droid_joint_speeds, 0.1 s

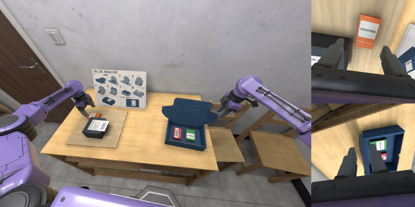R joints 87 54 93 84 -53 -104 -25, 570 -291 218, 0 14 -99, -100 3 0, 30. L joints 81 62 82 57 -58 -89 -68, 545 549 107, 0 -1 -100, 100 2 0, 78. Torso joints 799. Base. Head 9 48. Camera 128 13 733, 66 10 -74, 16 -99 0

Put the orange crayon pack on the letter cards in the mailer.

[0.00, 0.00, 0.00, 0.01, 0.00, 0.00, 0.01, 0.68, 0.01, -0.02, -0.01, -0.04, 0.02, 0.00, -0.02, 0.17, 0.000, 0.000, 0.000, 0.00, 0.00, 0.00]
